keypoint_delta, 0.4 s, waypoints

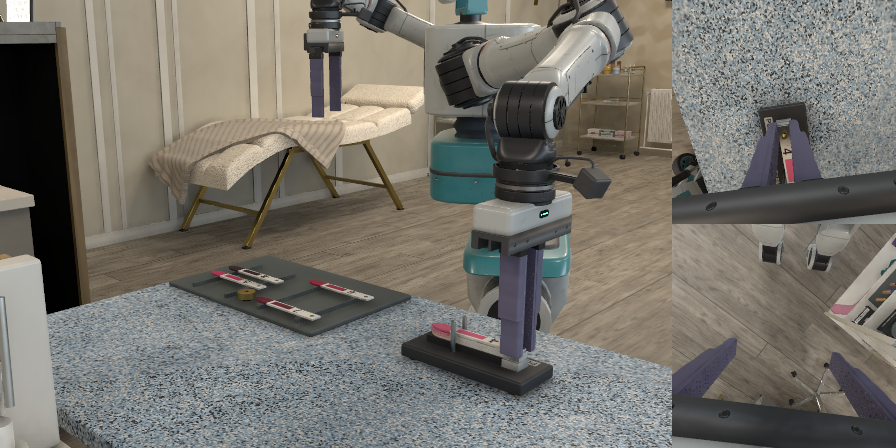R -21 153 1691, 0 100 0, -26 0 -97, 128. L 200 339 826, 0 100 0, -70 0 -71, 16. Camera 387, 0 23 97, 100 1 0

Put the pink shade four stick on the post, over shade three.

R500500500 L500500499493500495507500509
